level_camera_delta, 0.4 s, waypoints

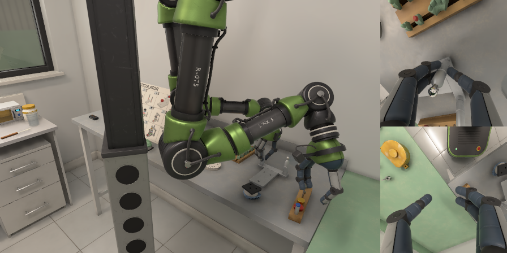R 325 417 518, 0 100 0, -32 0 95, 45, tips 0 -31 145, 12 30 147, -12 30 147. L 334 588 970, -19 98 -7, 93 20 29, 10, tips 0 14 145, 12 -13 146, -12 -13 147. Base. Camera 639, 0 41 91, 100 0 0

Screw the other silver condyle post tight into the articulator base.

R500500500500500500499t500500500i500500500m500500500 L501500501499475506505t500503500i500496500m500496500 B500500500
